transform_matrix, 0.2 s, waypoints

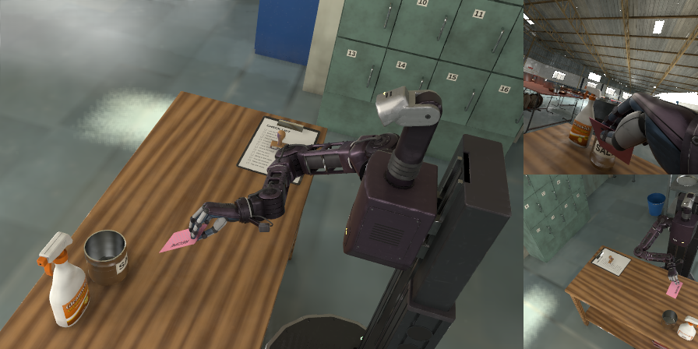R 470 129 957, 47 61 -64, 77 8 63, 0, tips 13 32 104, 20 43 105, 4 43 105, -9 36 47, -18 35 43. Camera 200 875 1901, 13 -73 -68, -96 -27 11
matrix: -0.435 0.769 0.468 0.470 0.790 0.077 0.608 0.129 0.431 0.635 -0.641 0.957; gripper: 0.000; thumb: 0.013 0.032 0.104; index: 0.020 0.043 0.105; middle: 0.004 0.043 0.105; ring: -0.009 0.036 0.047; little: -0.018 0.035 0.043

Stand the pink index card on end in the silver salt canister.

matrix: -0.312 0.851 0.422 0.523 0.807 0.003 0.591 0.142 0.502 0.524 -0.688 0.979; gripper: 0.001; thumb: 0.014 0.043 0.100; index: 0.018 0.036 0.102; middle: 0.005 0.038 0.102; ring: -0.009 0.035 0.048
